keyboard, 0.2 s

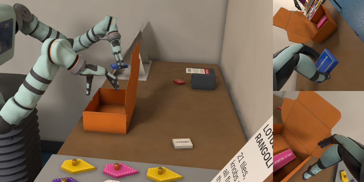R -109 384 943, 17 96 23, 97 -21 13, 81, tips 12 -9 104, 18 85 106, 4 87 106. L -74 434 1386, 22 97 6, -26 0 97, 45, tips 13 -9 104, 17 -67 105, 3 -67 105. Base. Camera 556, 1 38 92, 100 -2 0

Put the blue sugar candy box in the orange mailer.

R> x1 L> a3 r11 s42 e4 x15 thumb 0 4 1 index 0 -2 0
